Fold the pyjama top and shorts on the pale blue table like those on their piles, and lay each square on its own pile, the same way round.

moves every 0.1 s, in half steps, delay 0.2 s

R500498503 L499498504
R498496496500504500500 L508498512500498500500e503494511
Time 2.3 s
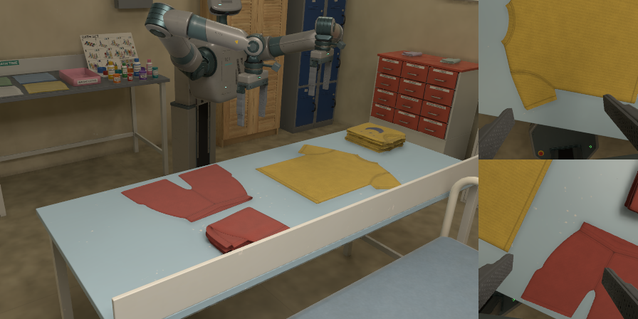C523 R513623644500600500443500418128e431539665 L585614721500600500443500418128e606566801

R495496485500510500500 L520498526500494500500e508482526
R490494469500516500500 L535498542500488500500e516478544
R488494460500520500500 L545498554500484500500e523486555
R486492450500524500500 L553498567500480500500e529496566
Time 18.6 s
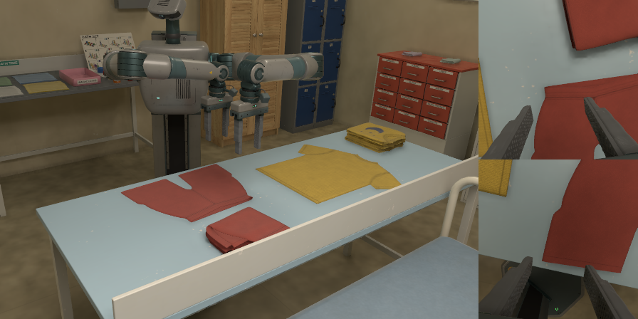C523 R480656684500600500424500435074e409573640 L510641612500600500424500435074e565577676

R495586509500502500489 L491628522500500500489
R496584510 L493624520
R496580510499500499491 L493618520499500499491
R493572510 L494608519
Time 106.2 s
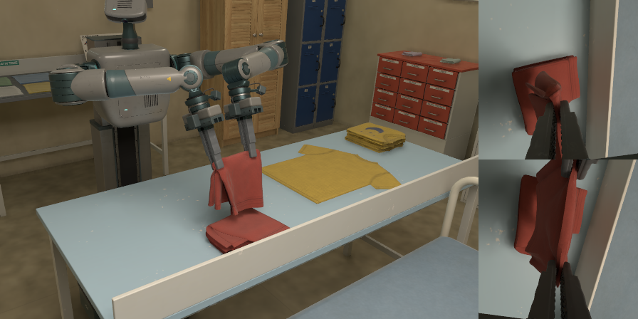C523 R487630553532591474564459434007e380575568 L512630577520591463564459435008e531568680

hold
hold
hold
hold
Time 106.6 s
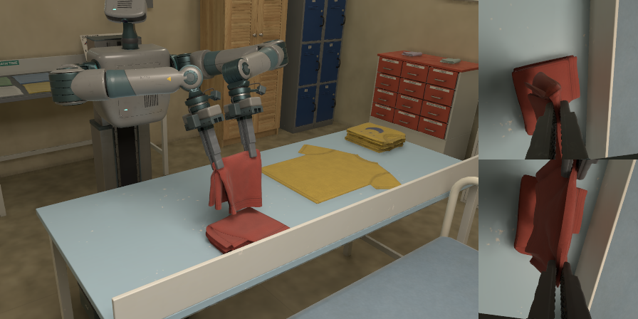C523 R487630553532591474564459434007e380575568 L512630577520591463564459435008e531568680

hold
hold
hold
hold
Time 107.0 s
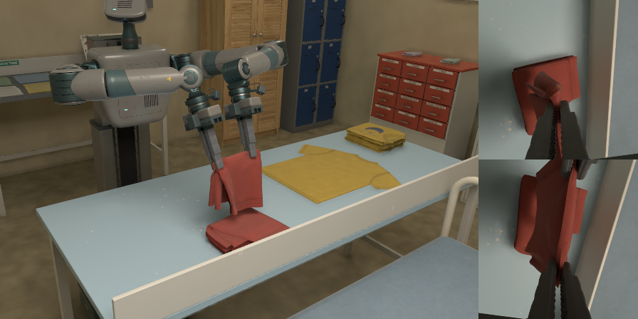C523 R487630553532591474564459434007e380575568 L512630577520591463564459435008e531568680

hold
hold
hold
hold
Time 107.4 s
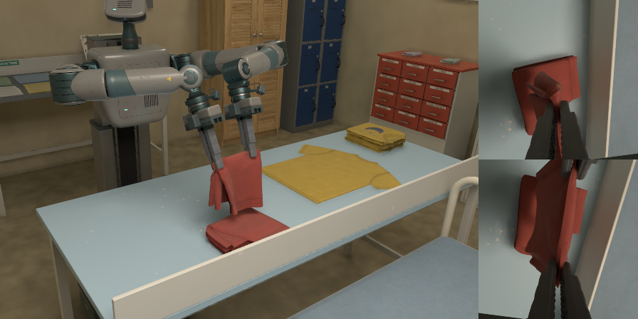C523 R487630553532591474564459434007e380575568 L512630577520591463564459435008e531568680

hold
hold
hold
hold
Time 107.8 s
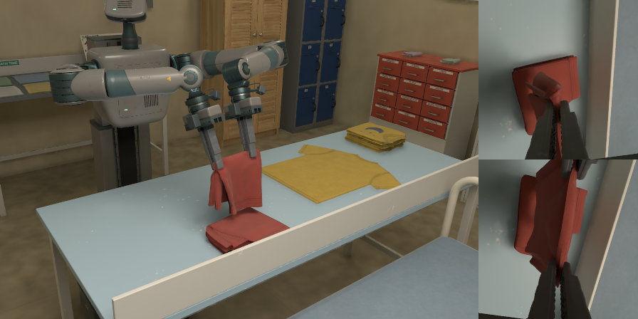C523 R487630553532591474564459434007e380575568 L512630577520591463564459435008e531568680

hold
hold
hold
hold
hold
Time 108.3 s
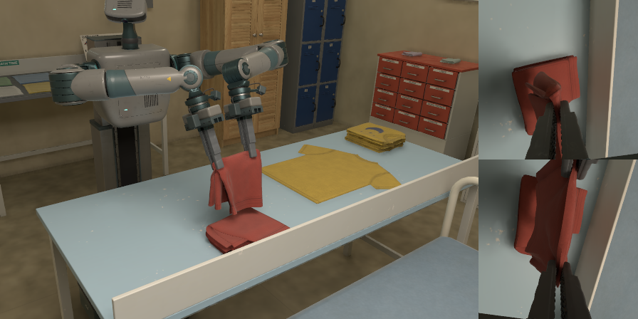C523 R487630553532591474564459434007e380575568 L512630577520591463564459435008e531568680

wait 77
R516498482496500496500 L516496482498500496500
R535496461494498492500 L535496461495500493500
R550496445491498489500 L550496445492498490500
R555498439491498489500 L556498440491498489500
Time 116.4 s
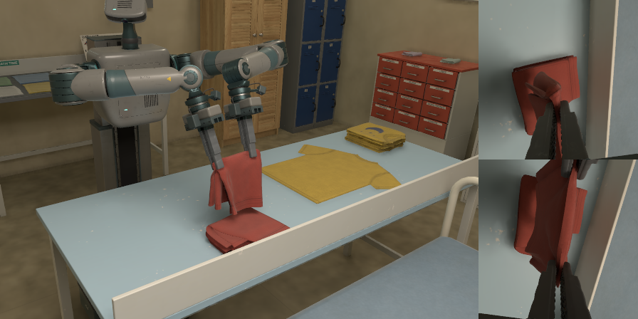C523 R487630553532591474563459434007e381575568 L512630576521591463564459435008e531568680

R555496442488498489500 L554496441488498489500
R552494445488500489500 L552496445488500489500
R550494448488500489500 L548496449489500488500
R547496451488500489500e538514515 L546496452489500488500
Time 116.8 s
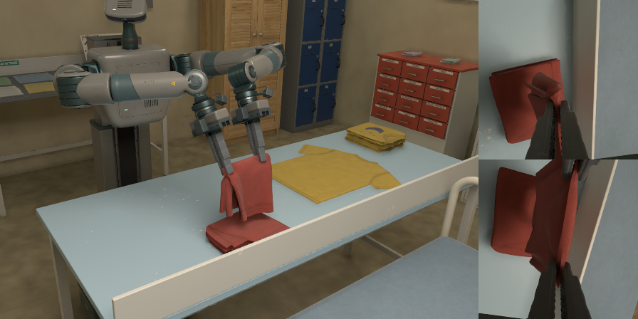C523 R496630543537588471562453437007e386577569 L520630567525588460562454437008e529570676

R546498452490500491500e536516517 L544498454491498489500
R544500454491500489500e539516516 L546498455490498491500
R544502454492500490500e546516520 L544502457491500492500
R544504457494500492500e549522523 L544504457493500493500
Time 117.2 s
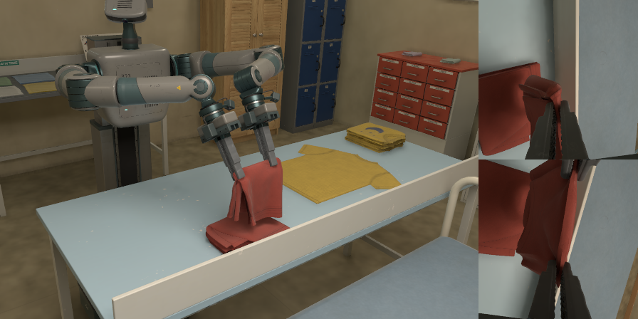C523 R503630535541585466560447440007e391579571 L527630559530584456560447440008e527572672

R542506460493500493500e548522524 L542508460493500493500
R536508466493500493500 L538508464493500493500
R527512473493500493500 L530512473494500492500
R520512481493500493500 L520512481494500492500
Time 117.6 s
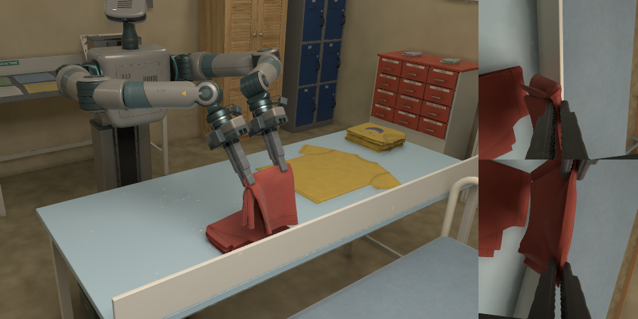C523 R510631528544582463558443442007e397581574 L534631552533582452558443442008e524574669

R511516488493500493500 L512516489
R504520496 L504518496494500495500
R500526500496500496500 L500524500
R497530503496500496500 L497530503496500496500
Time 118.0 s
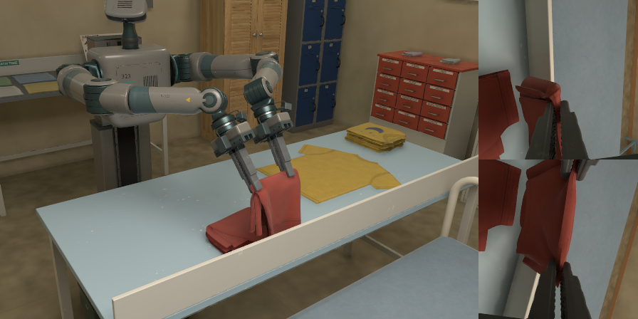C523 R514633524547579460556439444007e401584575 L539633548536579450556439443008e523577667

R496532504 L497534503496500496500
R495532506497500494500 L496534504
R493532507497500494500 L493534507496500496500
R491532510497500494500 L489530512496500496500
